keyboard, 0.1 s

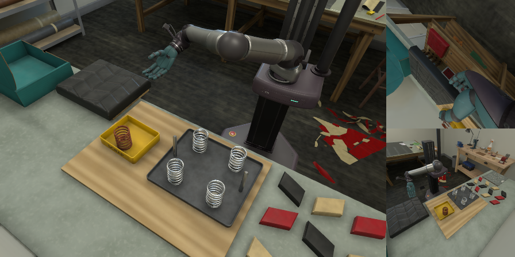R -164 622 939, -58 -16 -80, -33 94 6, 72, tips 15 3 125, 21 90 126, 4 90 125, -12 91 122, -27 92 108. Base. Camera 689, 3 73 68, 100 -4 0

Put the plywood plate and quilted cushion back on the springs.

> a14 f6 w9 k3 e1 l2
